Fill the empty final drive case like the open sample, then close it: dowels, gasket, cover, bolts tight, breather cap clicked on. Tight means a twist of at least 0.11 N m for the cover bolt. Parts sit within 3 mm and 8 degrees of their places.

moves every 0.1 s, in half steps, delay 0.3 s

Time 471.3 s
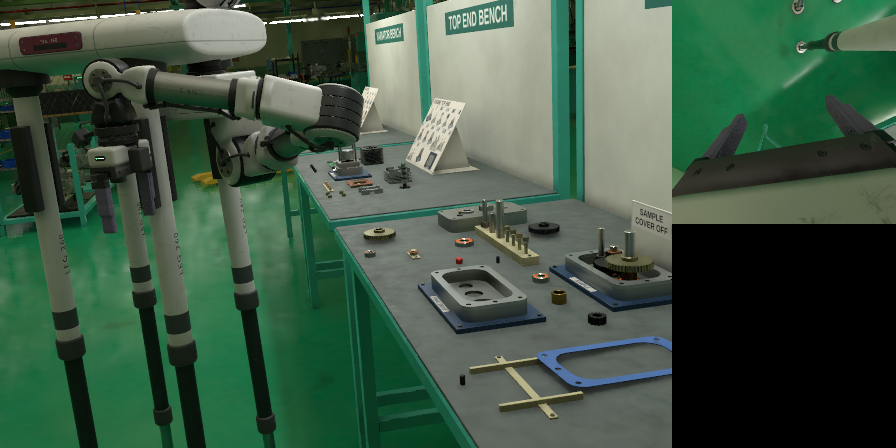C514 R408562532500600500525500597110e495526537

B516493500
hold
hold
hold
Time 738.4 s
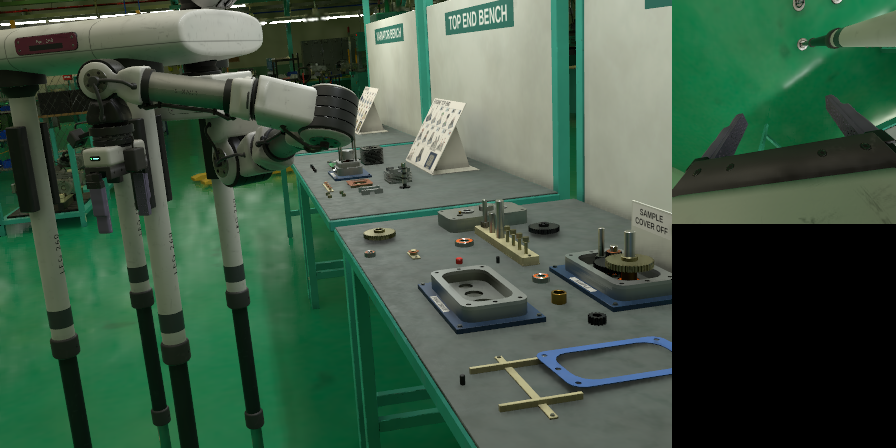C514 R408562530500600500525500597110e495526536

hold
hold
hold
hold
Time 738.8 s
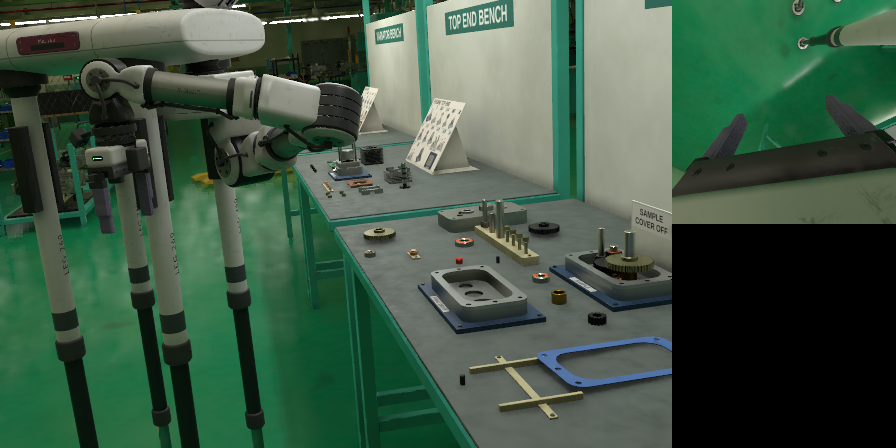C514 R408562531500600500525500597110e495526536

hold
hold
B506500500
B518499500
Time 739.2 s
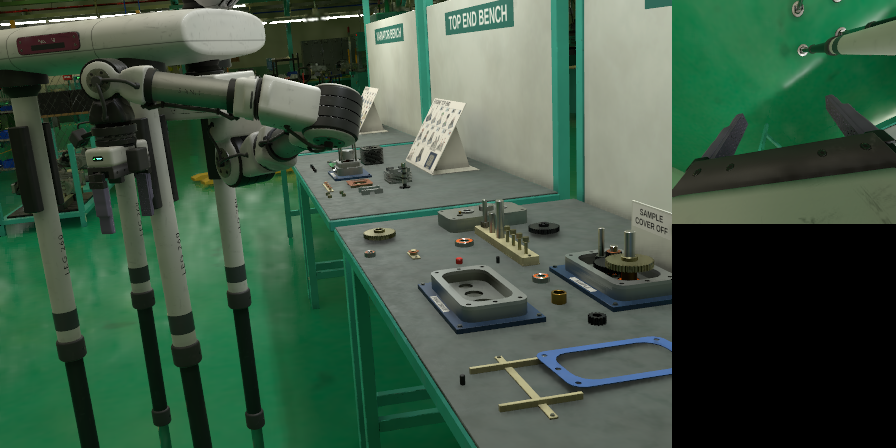C514 R408562530500600500525500597110e495526536

B528499500
B529499500
B517500500
hold
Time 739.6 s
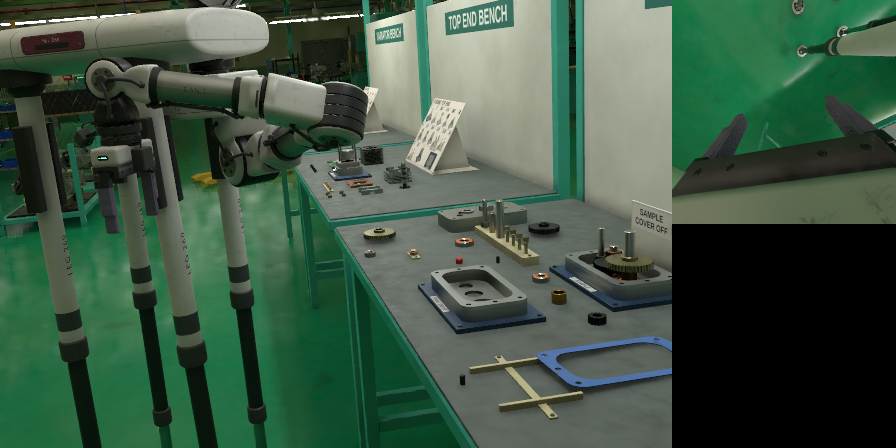C514 R412562529501600500525500597110e498526535

hold
hold
hold
hold
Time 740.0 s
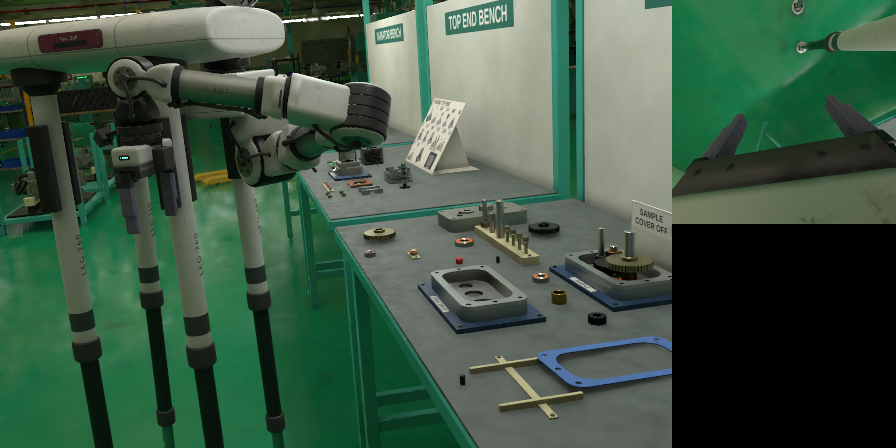C514 R418562528500600500525500597110e506526533

hold
hold
hold
B497500500
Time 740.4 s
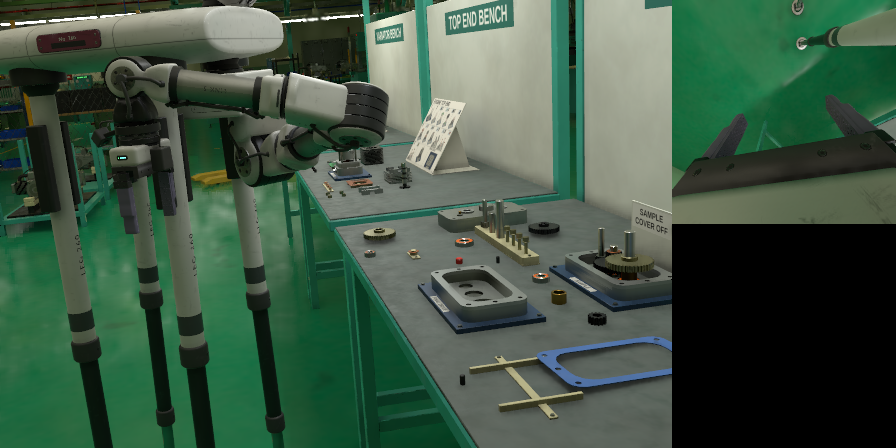C514 R418562527500600500525500597110e505526533

B487501500
B475502500
B469502500
B476501500
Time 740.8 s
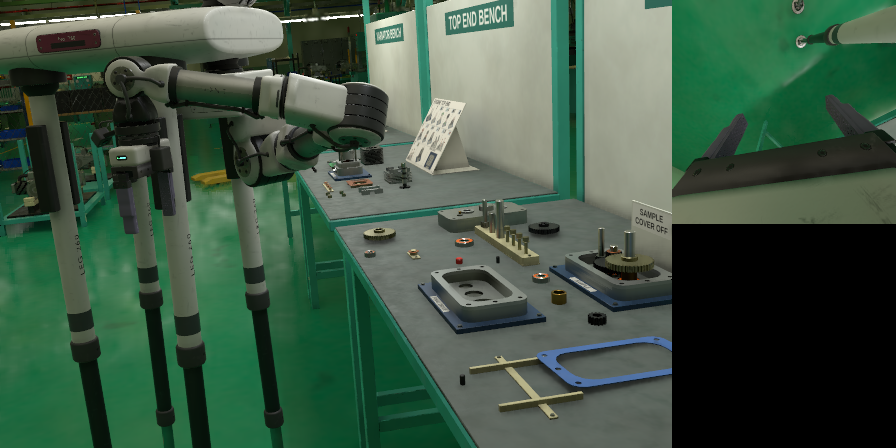C514 R417562528500600500525500597110e503526534

hold
hold
hold
hold
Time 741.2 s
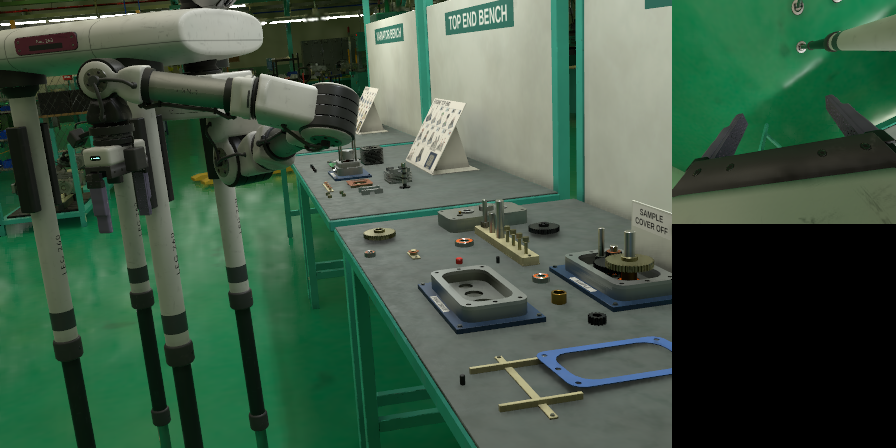C514 R406562531501600500525500597110e494526537

hold
hold
hold
hold
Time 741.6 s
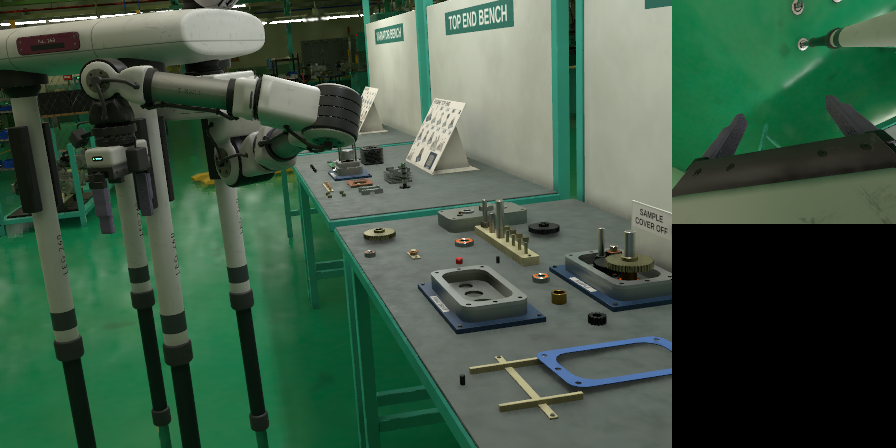C514 R407562531500600500525500597110e495526536

hold
B495503500
B485509500
B478513500
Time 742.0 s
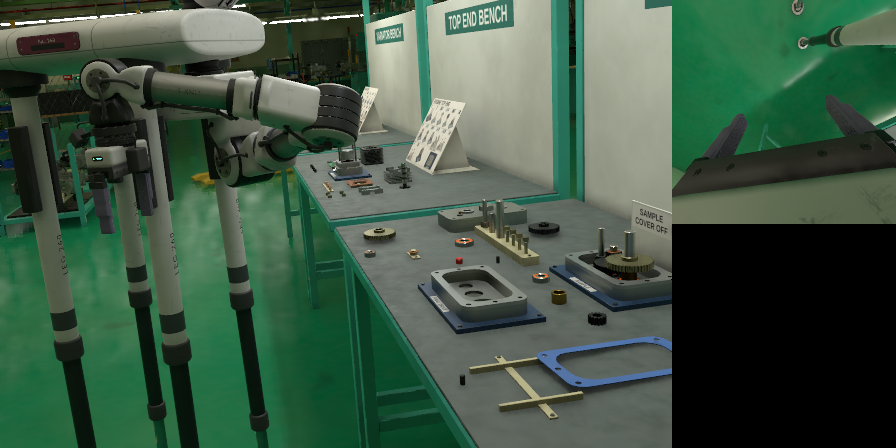C514 R408562531500600500525500597110e495526536

B481511500
hold
hold
hold
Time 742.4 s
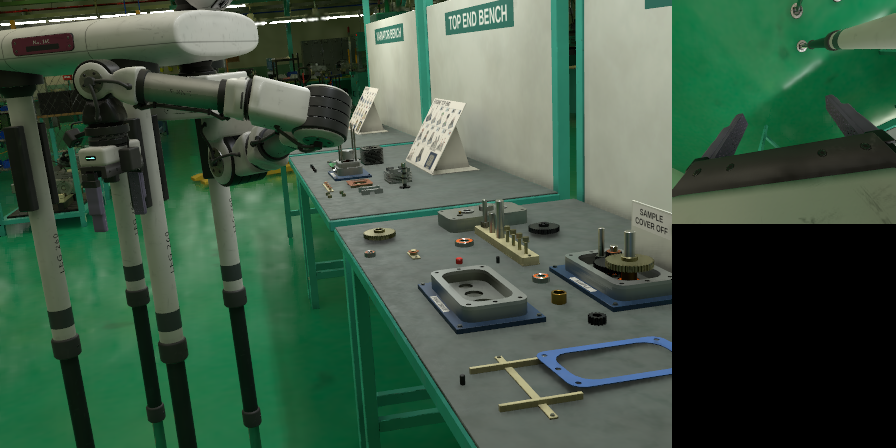C514 R402562537500600500525500597110e491526541

hold
hold
hold
hold
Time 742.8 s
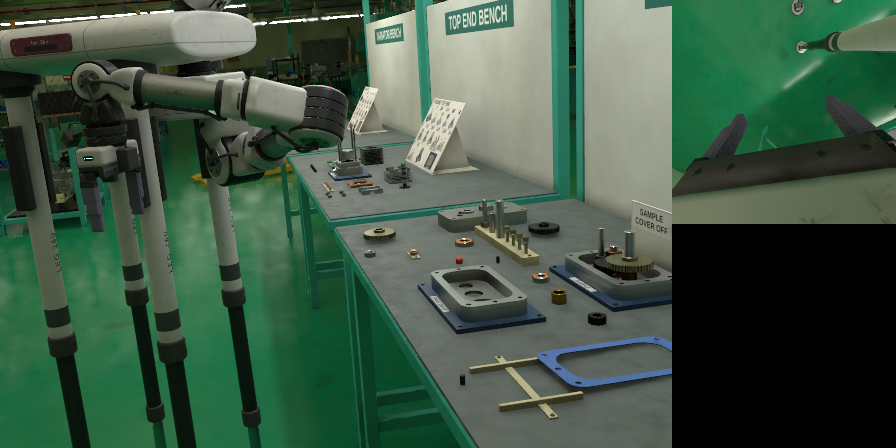C514 R402562537500600500525500597110e489526543

B505498500
B514493500
B521489500
B519490500
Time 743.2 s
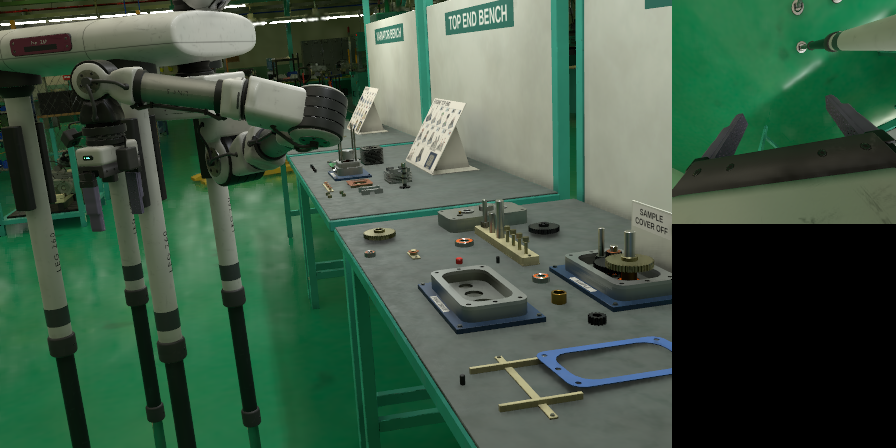C514 R402562537500600500525500597110e489526542

hold
hold
hold
hold
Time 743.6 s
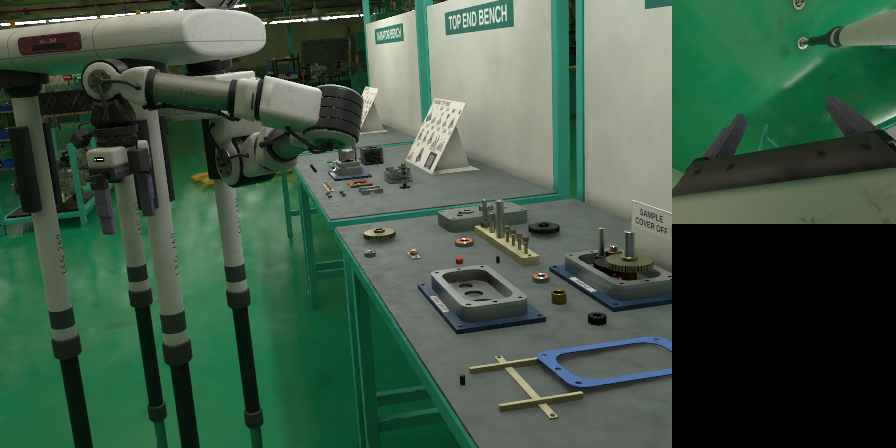C514 R409562531500600500525500597110e495526537

hold
hold
hold
hold
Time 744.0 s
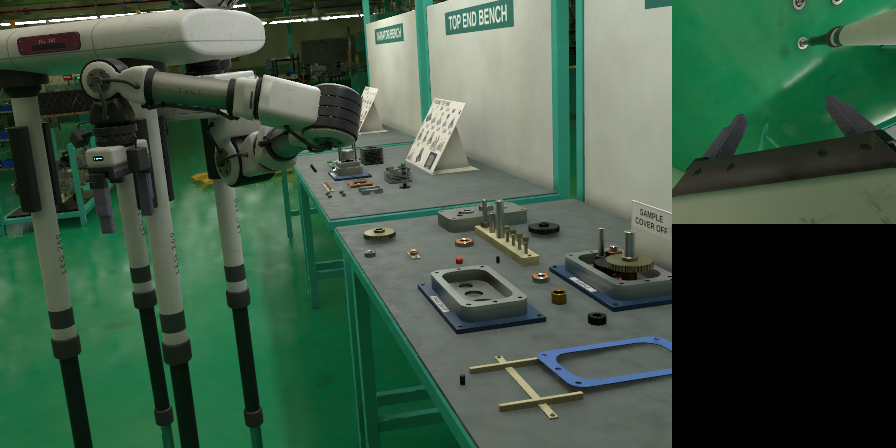C514 R408562531500600500525500597110e495526537

hold
B505498500
B514493500
B522489500
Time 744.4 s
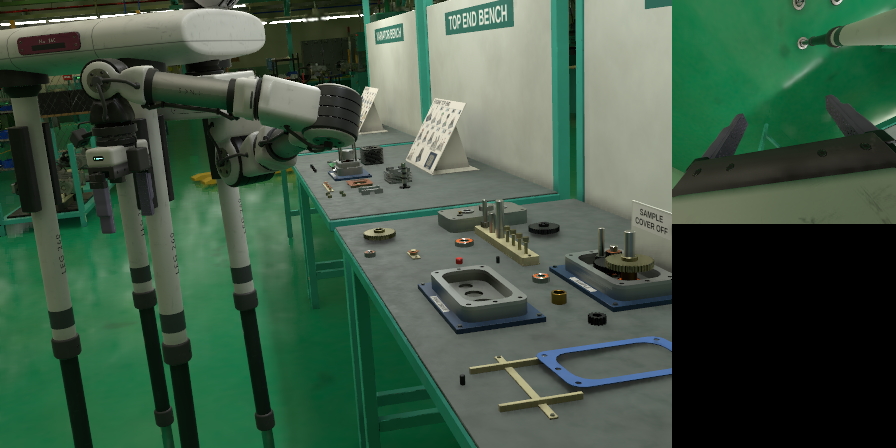C514 R408562532500600500525500597110e495526537

B520489500
hold
hold
hold
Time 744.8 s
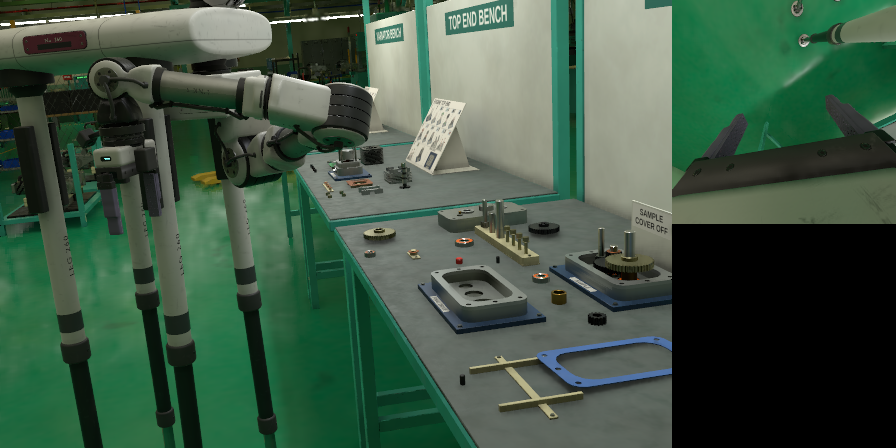C514 R414562526500600500525500597110e501526532

hold
hold
hold
hold
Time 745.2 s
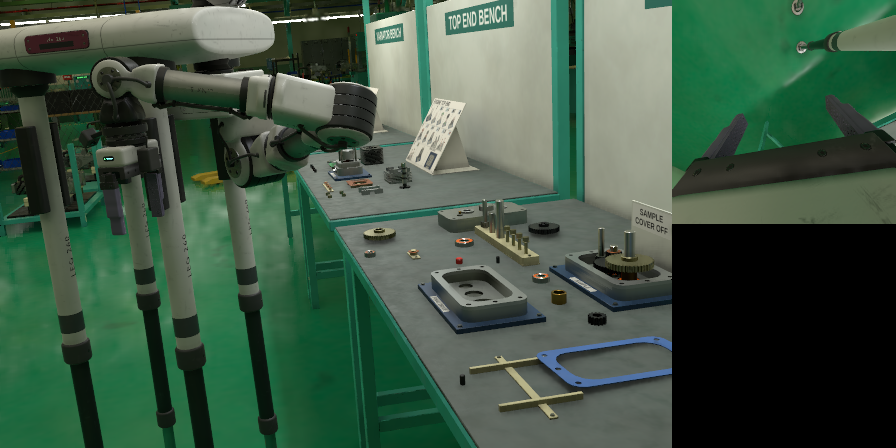C514 R414562526500600500525500597110e501526531

hold
hold
B496502500
B488508500
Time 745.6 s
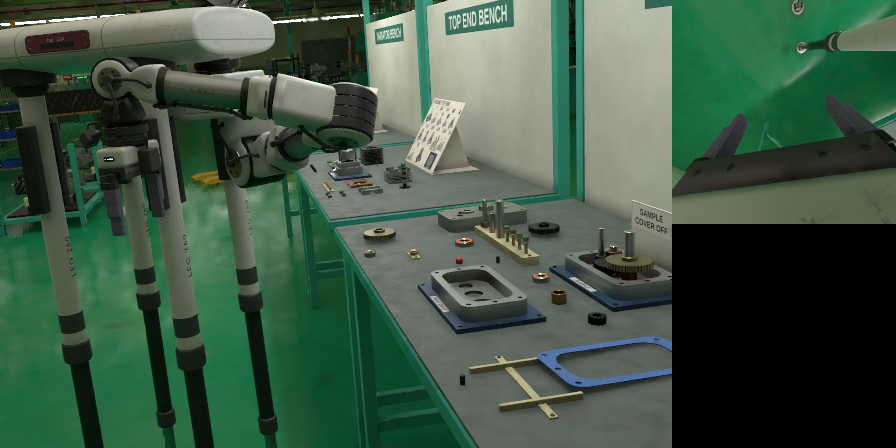C514 R414562526500600500525500597110e501526531

B481512500
B482511500
hold
hold
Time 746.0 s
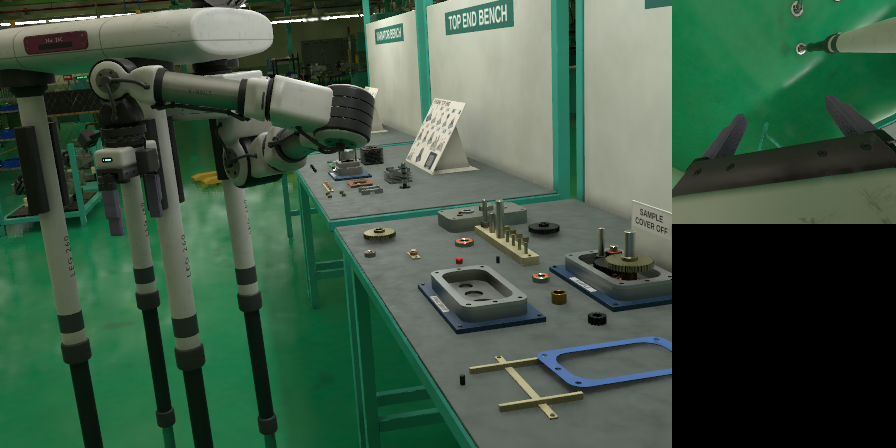C514 R410562530500600500525500597110e498526535

hold
hold
hold
hold
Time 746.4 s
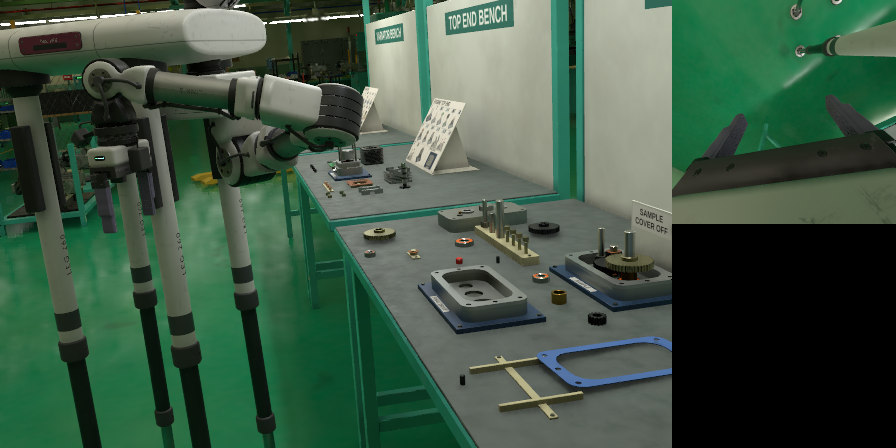C514 R409562531500600500525500597110e495526537

hold
hold
hold
B506499500
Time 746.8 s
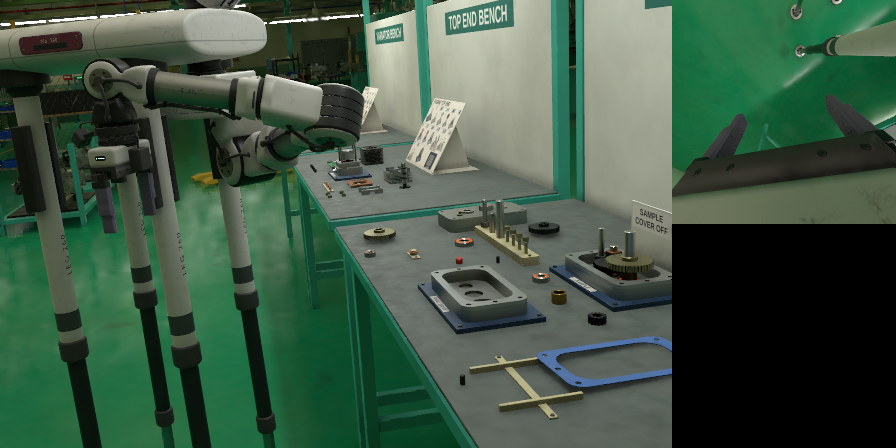C514 R409562531500600500525500597110e496526537

B518498500
B528497500
B528497500
B517498500
